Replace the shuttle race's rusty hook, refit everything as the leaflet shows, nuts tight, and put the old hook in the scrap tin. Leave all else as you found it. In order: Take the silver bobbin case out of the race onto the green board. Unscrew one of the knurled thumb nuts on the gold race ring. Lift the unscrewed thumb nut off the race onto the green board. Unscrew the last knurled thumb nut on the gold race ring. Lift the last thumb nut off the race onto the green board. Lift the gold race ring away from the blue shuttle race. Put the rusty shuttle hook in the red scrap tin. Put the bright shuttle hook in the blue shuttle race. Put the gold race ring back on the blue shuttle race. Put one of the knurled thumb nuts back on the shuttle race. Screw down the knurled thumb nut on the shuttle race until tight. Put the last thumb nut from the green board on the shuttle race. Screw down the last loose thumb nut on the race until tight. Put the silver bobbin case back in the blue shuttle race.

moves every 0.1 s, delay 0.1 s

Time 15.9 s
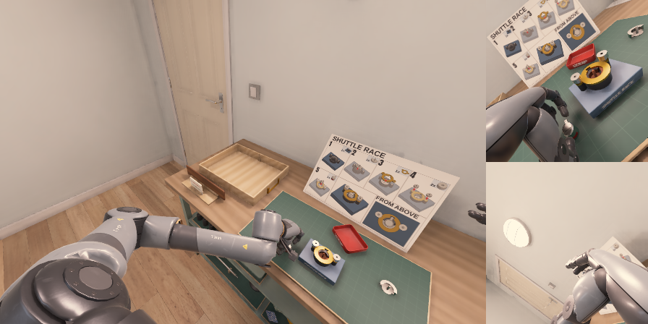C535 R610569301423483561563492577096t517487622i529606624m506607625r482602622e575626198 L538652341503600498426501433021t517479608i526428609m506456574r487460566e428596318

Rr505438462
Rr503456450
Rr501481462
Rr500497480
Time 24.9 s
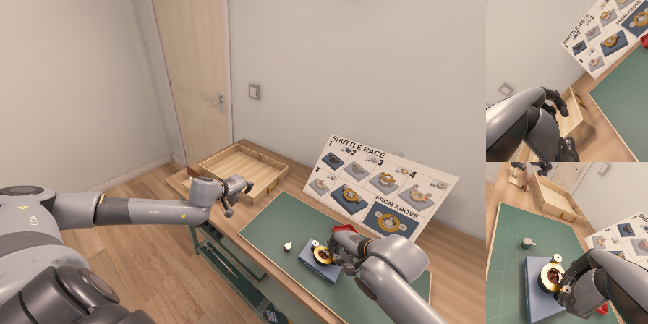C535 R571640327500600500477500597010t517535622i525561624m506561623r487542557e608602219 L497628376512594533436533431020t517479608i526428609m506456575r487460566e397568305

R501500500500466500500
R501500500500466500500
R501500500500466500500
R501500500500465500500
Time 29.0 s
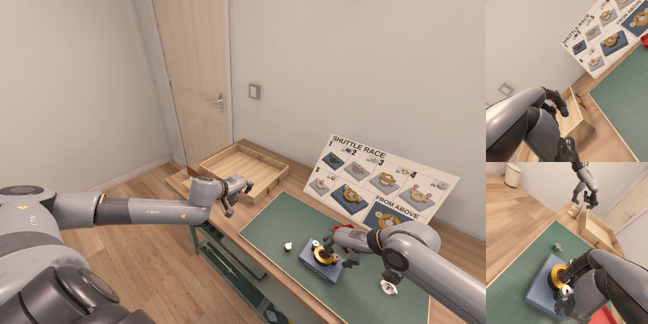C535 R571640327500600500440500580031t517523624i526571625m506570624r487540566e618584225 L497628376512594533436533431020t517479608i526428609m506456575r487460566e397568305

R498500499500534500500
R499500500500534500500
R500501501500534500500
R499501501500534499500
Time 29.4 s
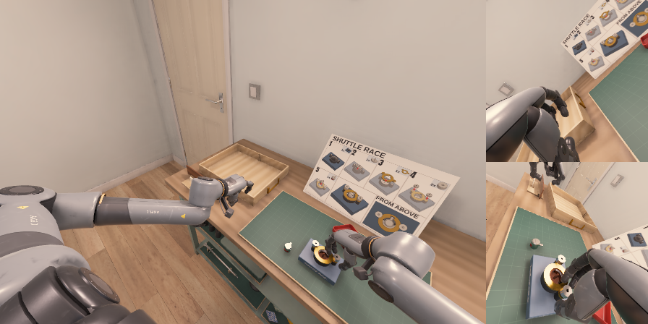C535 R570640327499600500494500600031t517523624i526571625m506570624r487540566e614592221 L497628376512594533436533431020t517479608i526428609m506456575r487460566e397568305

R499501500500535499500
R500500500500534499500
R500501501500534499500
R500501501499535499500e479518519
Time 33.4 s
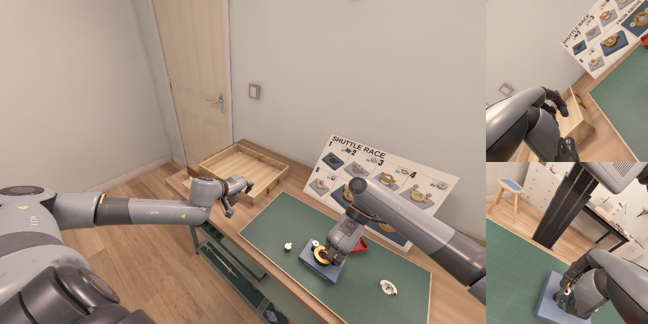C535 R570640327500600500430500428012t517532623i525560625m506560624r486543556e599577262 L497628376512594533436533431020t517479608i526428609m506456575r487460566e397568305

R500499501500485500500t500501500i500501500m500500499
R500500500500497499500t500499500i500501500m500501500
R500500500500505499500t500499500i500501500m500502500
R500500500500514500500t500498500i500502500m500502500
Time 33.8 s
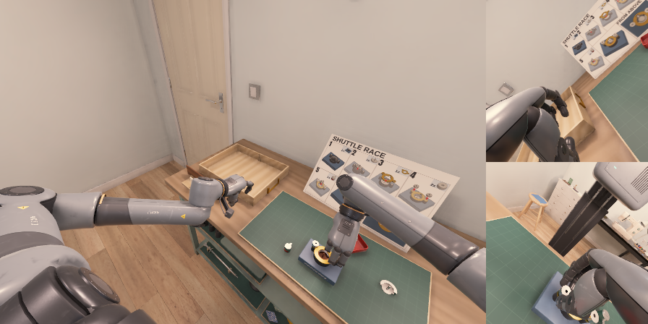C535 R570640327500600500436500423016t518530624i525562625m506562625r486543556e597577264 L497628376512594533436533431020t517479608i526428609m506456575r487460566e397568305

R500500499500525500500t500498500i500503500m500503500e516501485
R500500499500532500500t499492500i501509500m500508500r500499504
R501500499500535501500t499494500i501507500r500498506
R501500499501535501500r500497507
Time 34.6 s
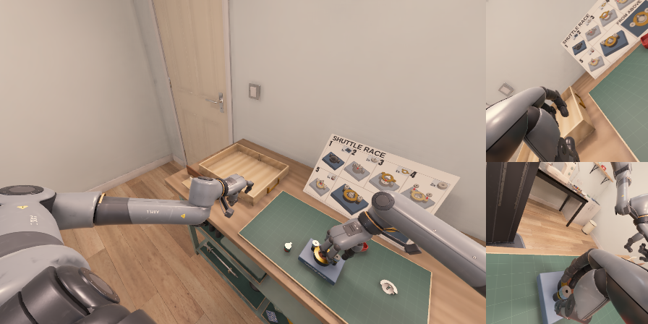C535 R571639327500600500401500511031t517523624i526571625m506570625r487540566e613579243 L497628376512594533436533431020t517479608i526428609m506456575r487460566e397568305

R500500499501534501500r500500501
R500500499501534500500
R500500499500534500500
R500500499500534500500
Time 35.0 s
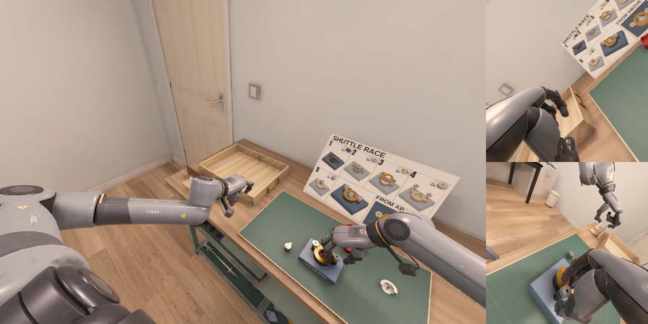C535 R571640327500600500419500558031t517523624i526571625m506570625r487540567e618578232 L497628376512594533436533431020t517479608i526428609m506456575r487460566e397568305

R499501499500533500500
R499500499501533500500
R498500499501534500500
R498500500500534500500
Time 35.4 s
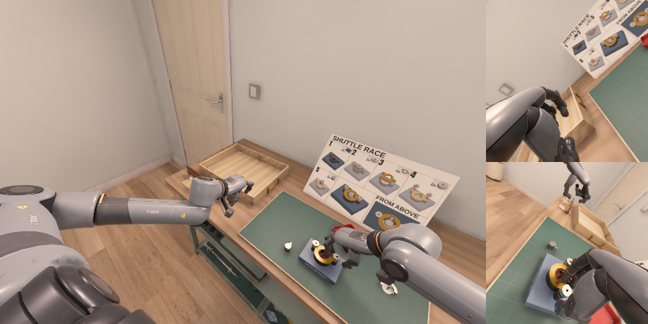C535 R571639327500600500451500587031t517523624i526571625m506570625r487540567e619581224 L497628376512594533436533431020t517479608i526428609m506456575r487460566e397568305

R498500500500534500500
R499501500500534499500
R500501500500534499500
R500501501500534499500
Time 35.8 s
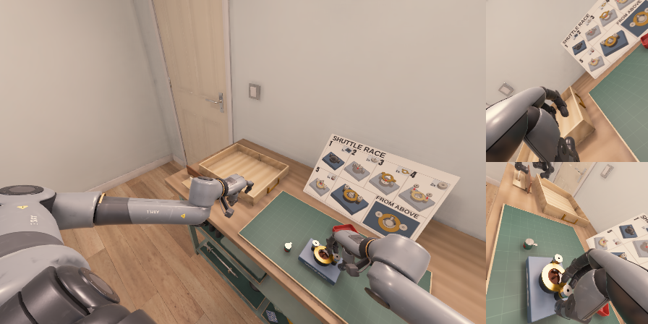C535 R570639327499600500500500600031t517523624i526571625m506570625r487540567e615591222 L497628376512594533436533431020t517479608i526428609m506456575r487460566e397568305

R500501501500534499500e484521511
R500501501500535499500
R500501501499535499500
R500501500499535499500e479518522
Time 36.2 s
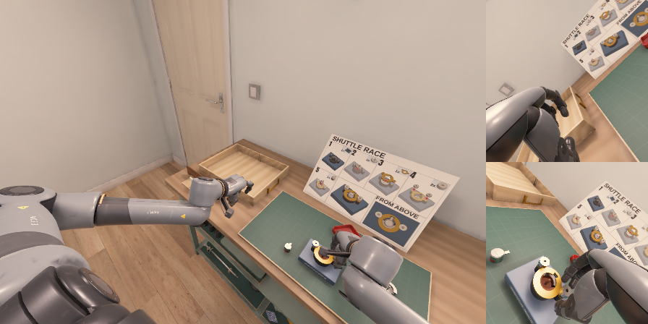C535 R570640327499600501549500587031t517523624i526571625m506570625r487540567e608600227 L497628376512594533436533431020t517479608i526428609m506456575r487460566e397568305

R501500500499535499500
R501500500499528499500t500506500i499494500m500494500
R500501500499515499500t500511500m500490500
Rt500505500i499494500m500495500
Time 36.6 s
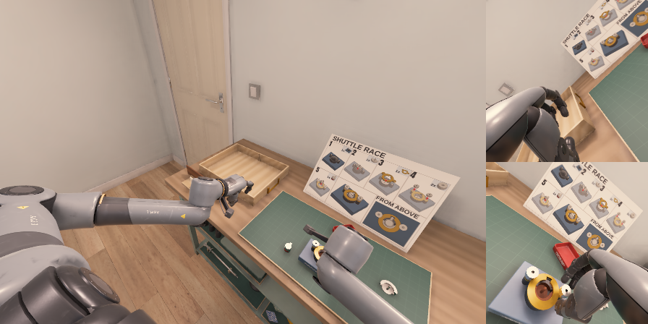C535 R571640327499600501579500562021t517528624i525566625m506565625r487540567e600605234 L497628376512594533436533430020t517479608i526428609m506456575r487460566e397568305

Rt500505500i499494500m500495500
Rt501503499i500497499m500498499
R500500500t502516494i499492497m500492496r500500498
Rt503525490i499487495m500488494r500500497
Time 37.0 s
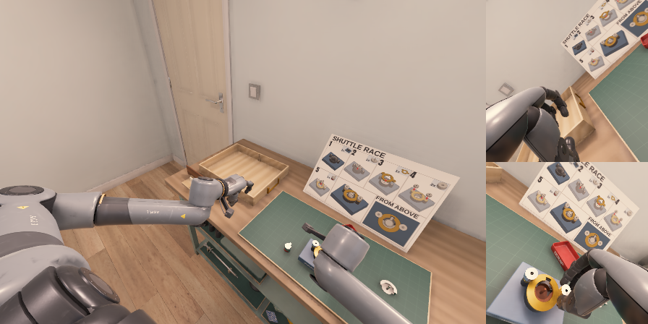C535 R571640327500600500579500562012t517533623i525562624m506561624r487540566e600605234 L497628376512594533436533431020t517479608i526428609m506456575r487460566e397568305

R500499499500492500500t502522491i499488496m500490495
R500499499500479500500t503522492m500490496r500500497
R500499499500469500500i499488496r500500497e523483481
R500499499500465500500t503525490i499486495m500489495
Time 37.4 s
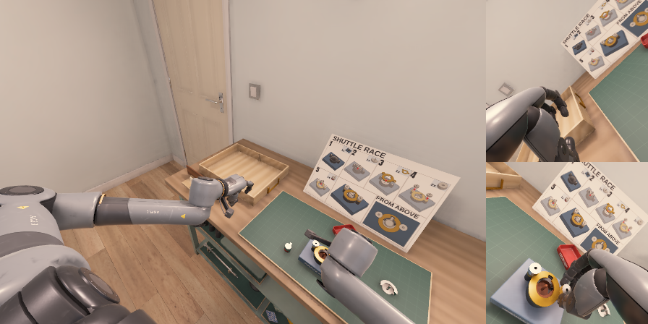C535 R571640327500600500560500580011t517534623i525562624m506560624r487540562e605602229 L497628376512594533436533431020t517479608i526428609m506456575r487460566e397568305

R499499499500464501500t503526488m500488494r500500497
R499499499500465501500t503526488i499485494m500487494
R499499499501465501500t503524489m500488494r500501497
R499499499501465501500t503523491i499486495
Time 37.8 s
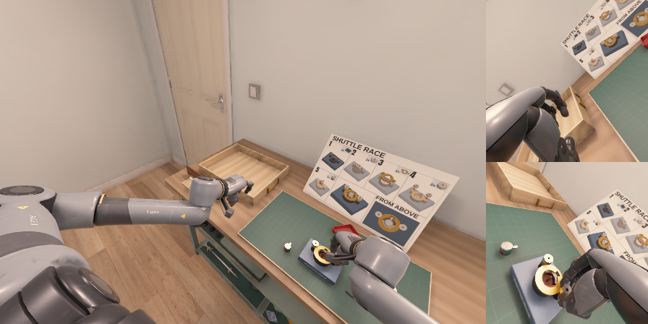C535 R571640327500600501504499600010t517535622i525562624m506560624r487541559e613593222 L497628376512594533436533431020t517479608i526428609m506456575r487460566e397568305

R499499499500465501500
R499499499500466501500t503522491i499487496m500489495r500501498
R500499499500466501500
R500499499500465500500t503521492i499488496r500501499
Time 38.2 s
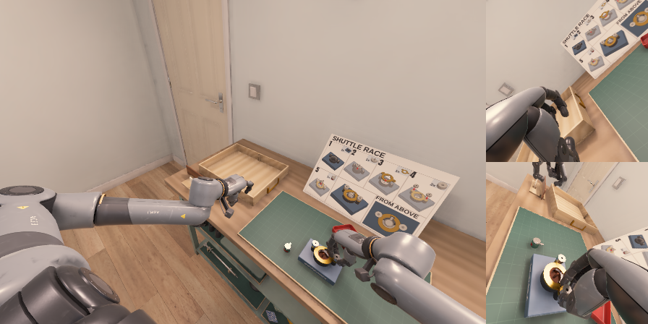C535 R571640327500600500460499592010t516535622i525562624m506560624r487542557e619582222 L497628376512594533436533431020t517479608i526428609m506456575r487460566e397568305

R500499500500465500500t503520492m500490496
R500499500500466500500r500501500
R500499500500466500500t502519492i499489496m500491496
R500499500500465500500
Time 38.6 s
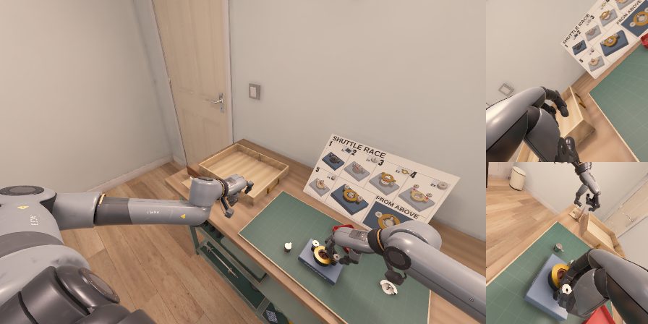C535 R571640327500600501416500554011t517534622i525562624m506560624r486543556e619576230 L497628376512594533436533431020t517479608i526428609m506456575r487460566e397568305

R499499500500464500500t502519493
R499499500500465500500t503520492
R499499500499465500500t503522491i499488496m500490495
R499499500499465499500t503523491
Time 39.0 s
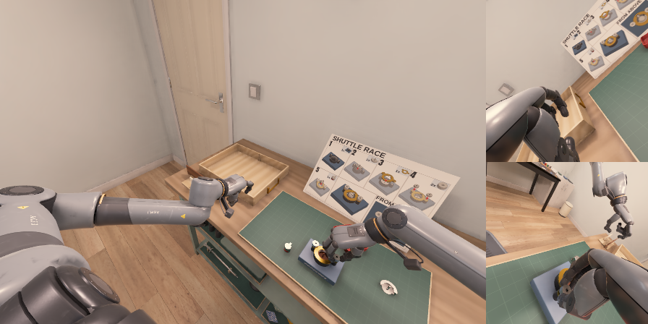C535 R570640327499600501401499511011t517534622i525562624m506560624r486543556e614578241 L497628376512594533436533430020t517479608i526428609m506456575r487460566e397568305

R499499500500465499500m500489495
R499499500500465499500e482495531
R499499499500464499500
R499499500500464499500
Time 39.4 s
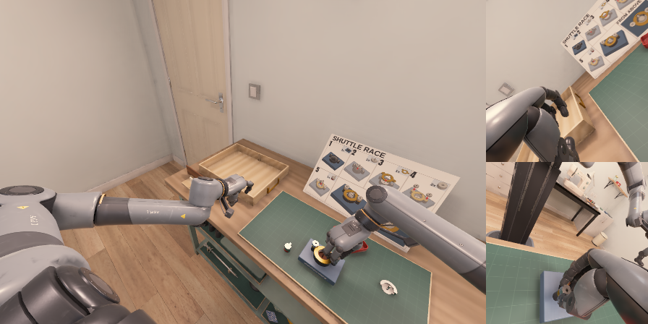C535 R570640327500600501408500460010t517534623i525561624m506560623r486543556e606576254 L497628376512594533436533430020t517479608i526428609m506456575r487460566e397568305

R499499500499465499500
R499499500500465499500t503522491i499489496m500491496
R500499499500472499500t501512496i500494498m500495498
R500499499500485499500t499500500i500499500m500500501
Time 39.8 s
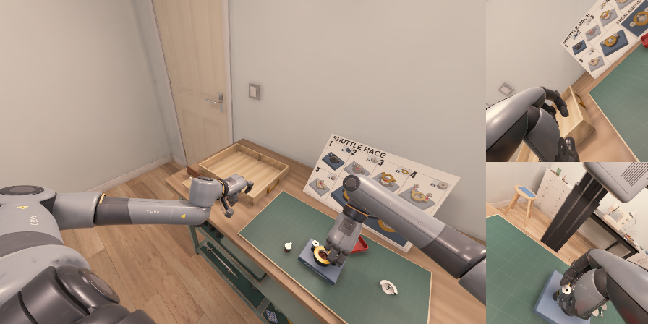C535 R570640327499600500438500422011t517533623i525562624m506559624r486543556e598575263 L497628376512594533436533430020t517479608i526428609m506456575r487460566e397568305

R500499499500497499500t500499500i500501500m500501500
R500499499500505499500t500499500i500502500m500502500e503497499
R500500499500514499500t500499499i500502499m500503499
R501500500500525499500t500499500i500503500m500503500
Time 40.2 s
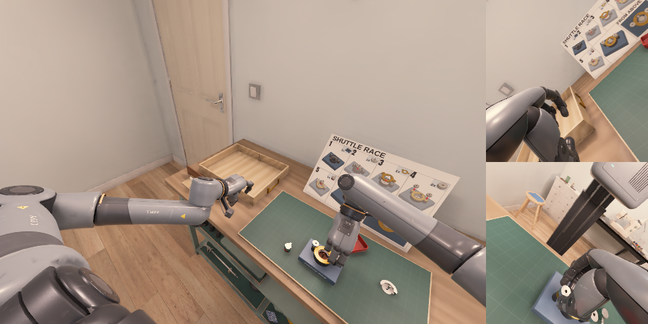C535 R570640327500600500433500425016t517530623i525564624m506562624r486543556e599575263 L497628376512594533436533431020t517479608i526428609m506456575r487460566e397568305

R501500499500532500500t500493500i501506500m500507500r500499504
R501500498500534501500t500492501m500507501r500499505
R501500498500535500500t500495501r500499505e522502472
R501500499500535500500t500498500r500499505
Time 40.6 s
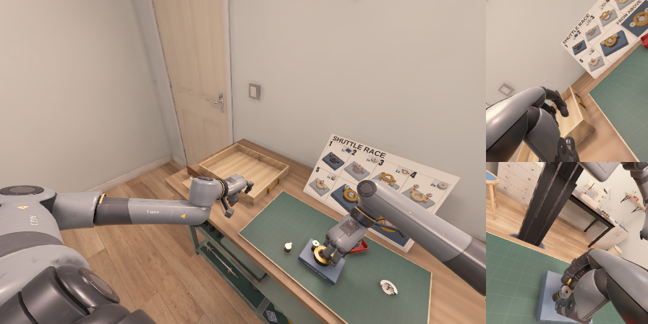C535 R570640327500600500406500466029t517523624i526569624m506569624r487542561e607577253 L497628376512594533436533431020t517479608i526428609m506456575r487460566e397568305

R500500500501534501500r500499505
R500500500501534501500r500499504
R500500499500534500500e516497470
R500500499500534500500
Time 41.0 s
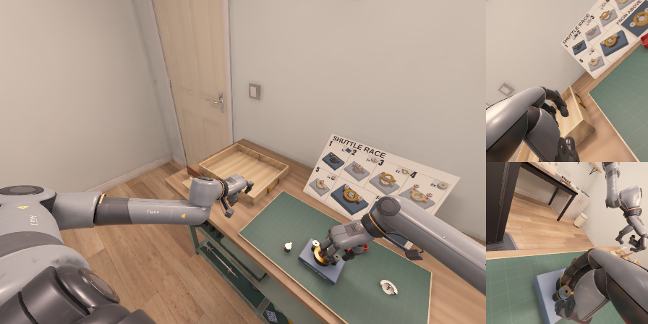C535 R570640327500600500403500523030t517523623i526569624m506570624r487541566e615577241 L497628376512594533436533431020t517479608i526428609m506456575r487460566e397568305

R500500499501535500500
R500501499501534500500
R500501499500534500500
R500500499500534500500
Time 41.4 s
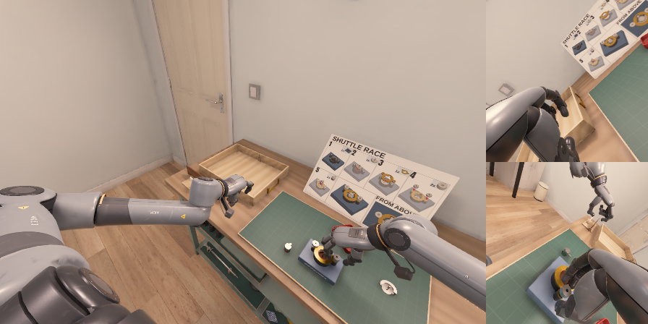C535 R571640327500600499427501568030t517523623i526570624m506570624r487541566e619576230 L497628376512594533436533431020t517479608i526428609m506456575r487460566e397568305

R499500499500533500500
R498500499501533500500
R498500499501534500500
R499500500500534500500
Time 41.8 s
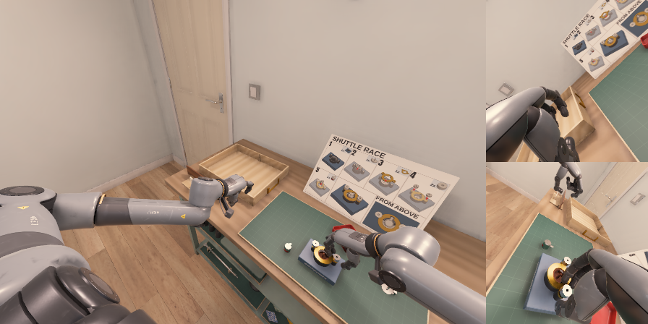C535 R570640327500600500469500595030t517523623i526570624m506570624r487541566e620580223 L497628376512594533436533431020t517479608i526428609m506456575r487460566e397568305

R499501501500534500500
R500501501500534499500
R500501500500535499500e488523506
R500500501500535499500
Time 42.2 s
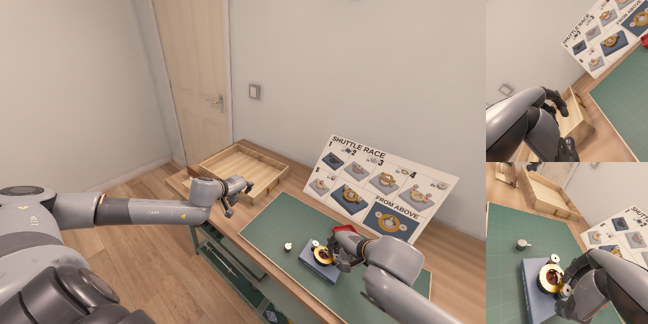C535 R570640327499600500513500599030t517523623i526570624m506570624r487541566e615590223 L497628376512594533436533431020t517479608i526428609m506456575r487460566e397568305

R500501501500534499500
R501501501499535499500
R501500501499535499500
R500500501499535498500e478516524
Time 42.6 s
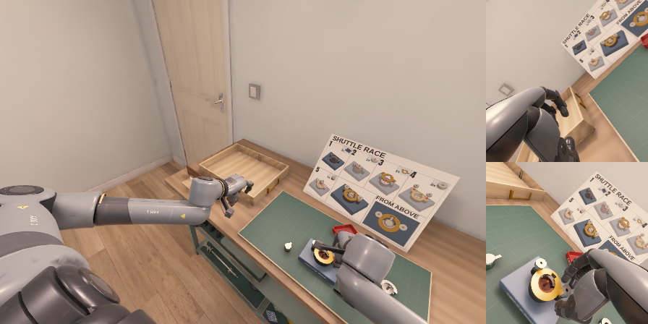C535 R571639327499600501565500576030t517523623i526570624m506570624r487541566e607599230 L497628376512594533436533430020t517479608i526428609m506456575r487460566e397568305

R500501500499527498500t500505500i500496500m500495500
R500500500499515499500t500510500i499491500m500490500
Rt500505499i500499500m500498499
Rt502518495i499493498m500492497r500500498
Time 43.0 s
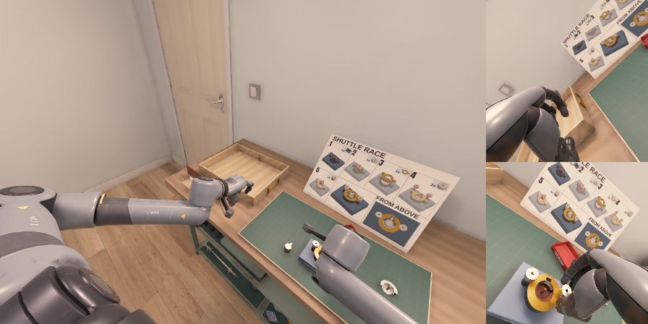C535 R571640327500600501579500562017t517531623i525565624m506564624r487541566e602603235 L497628376512594533436533431020t517479608i526428609m506456575r487460566e397568305

Rt500501500i500498500m500497500r500500501
Rt500495501m500497501
Rt501507498i500497499m500497499r500500501
R500501499500492500500t503526490i499490496m500490495r500500497
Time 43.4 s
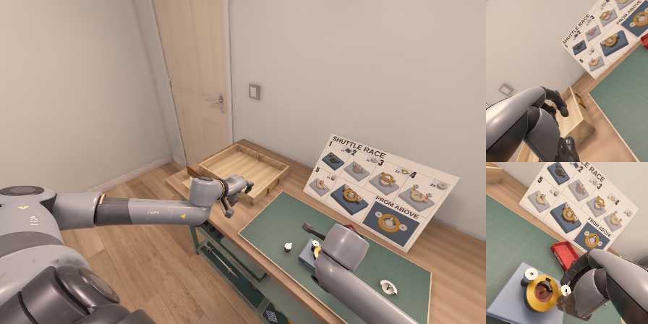C535 R571640327500600500578500563013t517532622i525562624m506561624r487541567e602603235 L497628376512594533436533431020t517479608i526428609m506456575r487460566e397568305

R499501499500479500500t505539480i499482492m500483490
R500500499500469500500t505536481r500500497
R500500499500465501500t505536481i498480492m500482491r500500497e523480479
R500500500500465501500t505535482r500500497
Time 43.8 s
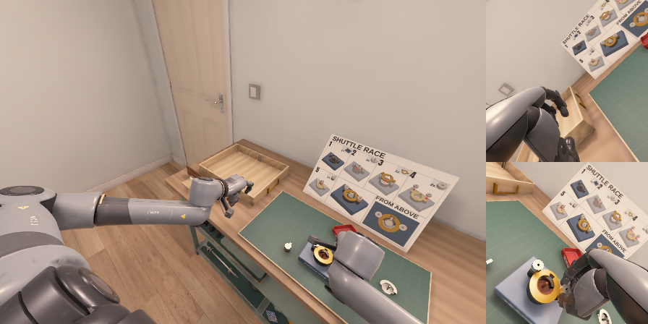C535 R571640327500600500543500590010t517535622i525562624m506560623r487541562e610597228 L497628376512594533436533431020t517479608i526428609m506456575r487460566e397568305

R500500500500465501500r500500497
R499500499500465501500t505534483i498481493m500484492r500500497
R499500499500465501500t504532484i499482493m500485492
R499500499500465501500t504530486i499483494m500485493r500501497
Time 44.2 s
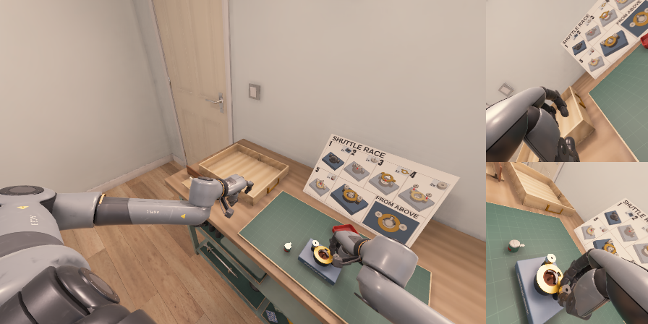C535 R571640327500600500498500600010t517535622i525562624m506560623r487541559e616588223 L497628376512594533436533431020t517479608i526428609m506456575r487460566e397568305

R499500499500465501500t504528487i499484494m500486493
R499499499500466500500t504526488m500487494
R500500500500466500500t503525489i499485495r500501499
R500500500500466500500m500488494
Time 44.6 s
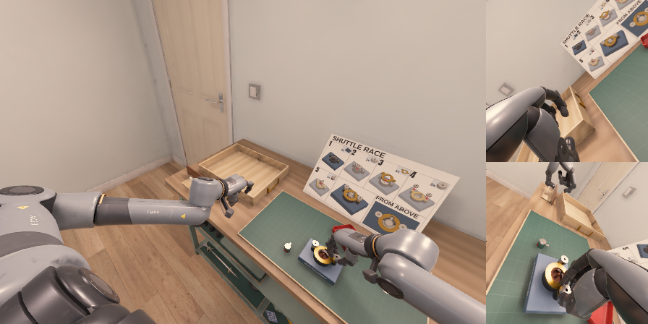C535 R571640327500600500443500582010t517535622i525562624m506560623r487542557e620577225 L497628376512594533436533431020t517479608i526428609m506456575r487460566e397568305

R500500500500465500500t503525490r500501499
R500500500500465500500t503524490
R500500500499465500500i499486495m500489495
R500500500499465500500t503524490
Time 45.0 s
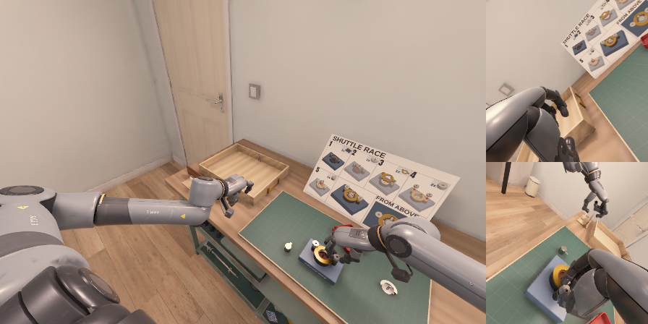C535 R571640327500600500413500548010t517534622i525562624m506560623r486543556e619573234 L497628376512594533436533431020t517479608i526428609m506456575r487460566e397568305

R499500500500465500500
R500500500500465500500
R500500499500465500500
R499500500500465500500t503523490i499487495e483498531
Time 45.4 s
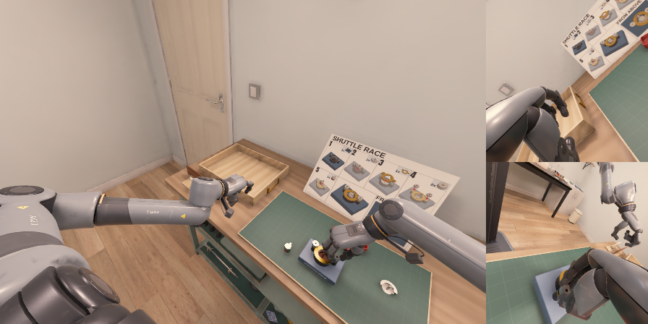C535 R571640327499600501400499492010t517534622i525562624m506560623r486543556e613576245 L497628376512594533436533430020t517479608i526428609m506456575r487460566e397568305

R499500500500465499500
R499500500500465499500
R499500500500464499500
R500500500500464499500t503525489i499487495
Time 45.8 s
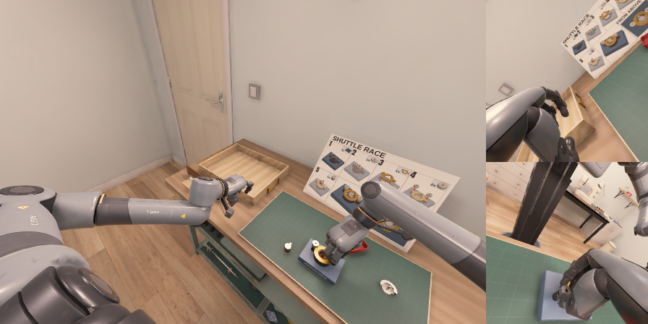C535 R570640327499600501414500448010t517534622i525561624m506559623r486543556e604575257 L497628376512594533436533430020t517479608i526428609m506456575r487460566e397568305

R500500500500465499500
R500500500500472499500t501514496i499493498m500495498e483494518
R500500499500485499500t500499500i500499500m500499500
R500500499500497499500i500501500m500501500
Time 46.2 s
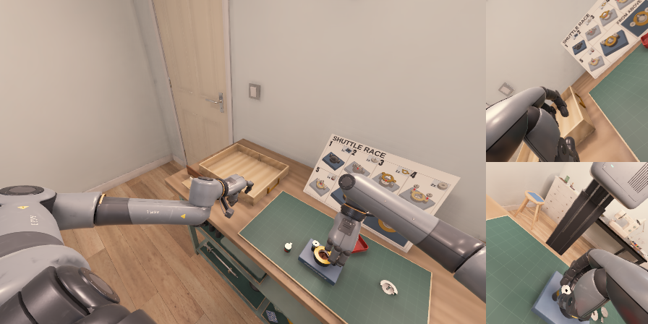C535 R570640327499600500441499420012t517532623i525562624m506559623r486543556e598573265 L497628376512594533436533431020t517479608i526428609m506456575r487460566e397568305

R501500499500505499500t500499500i500502500m500502500
R501500500500514499500t500499500i500503500m500503500
R501500500500525499500t500499500i500503500m500503500
R501500499500532500500t500493500i501506500m500508500r500499504
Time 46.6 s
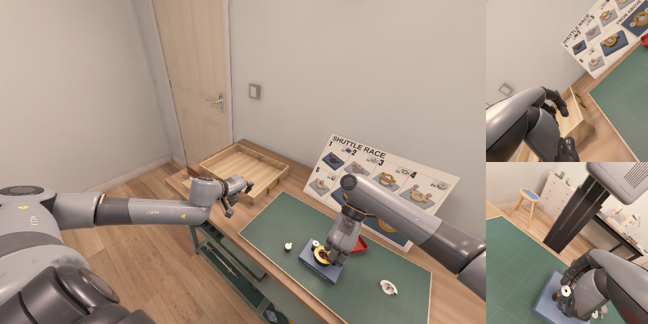C535 R570640327500600500422500438018t517530623i525565624m506563624r486543556e601574261 L497628376512594533436533431020t517479608i526428609m506456575r487460566e397568305

R501500498501535501500t500493500r500499505
R500500499501535500500i500503501m500506501r500500506e523501472
R500500500500535500500t500498501i500501501r500499506
R500500500500534501500r500499505
